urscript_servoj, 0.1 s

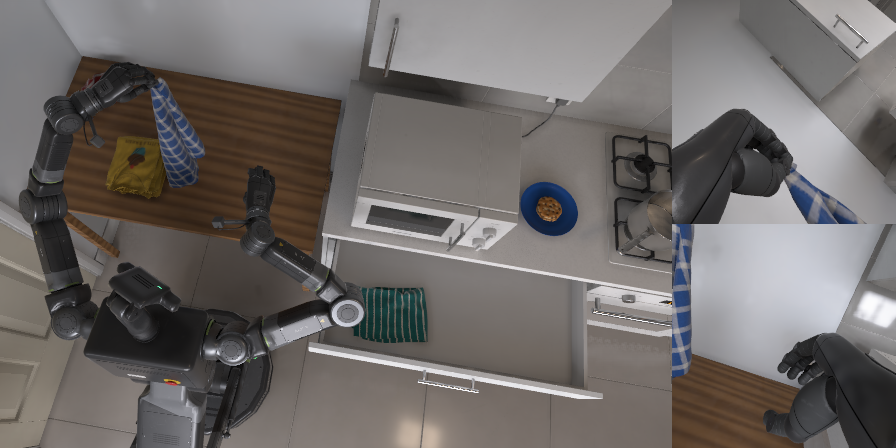R joints 129 65 -76 126 68 -71 77, 491 -192 1163, 51 34 -79, 86 -11 51, 47, tips 15 16 124, 21 78 126, 4 78 126, -13 78 122, -28 80 109. L joints 120 26 -52 63 92 -50 -11, 641 70 1361, 60 -52 -60, -34 51 -79, 0, tips 15 -51 119, 17 -57 125, 3 -53 124, -12 -49 122, -27 -52 109. Torso joints 179. Base. Camera -52 -452 2441, 34 0 -94, 14 -99 5
servoj([2.2503, 1.1298, -1.3347, 2.1978, 1.1811, -1.2305, 1.3518]) # right
rq_move(130) # right
set_thumb([0.015, 0.016, 0.124]) # right
set_index([0.021, 0.078, 0.126]) # right
set_middle([0.004, 0.078, 0.126]) # right
set_ring([-0.013, 0.078, 0.122]) # right
set_little([-0.028, 0.080, 0.109]) # right
servoj([2.0977, 0.4482, -0.9025, 1.0915, 1.6108, -0.8780, -0.1964]) # left
rq_move(255) # left
set_thumb([0.015, -0.051, 0.119]) # left
set_index([0.017, -0.057, 0.125]) # left
set_middle([0.003, -0.053, 0.124]) # left
set_ring([-0.012, -0.049, 0.122]) # left
set_little([-0.027, -0.052, 0.109]) # left
set_torso([0.179])
set_base([0.000, 0.000, 0.0000])

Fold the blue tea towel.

servoj([2.2036, 1.1717, -1.3502, 2.2243, 1.2056, -1.1811, 1.3706]) # right
set_thumb([0.015, 0.015, 0.124]) # right
set_index([0.021, 0.079, 0.126]) # right
servoj([2.0515, 0.3898, -0.8243, 0.9544, 1.7586, -0.9555, -0.4805]) # left
set_thumb([0.020, -0.073, 0.106]) # left
set_index([0.020, -0.036, 0.116]) # left
set_middle([0.005, -0.046, 0.121]) # left
set_base([0.000, 0.000, 0.0002])
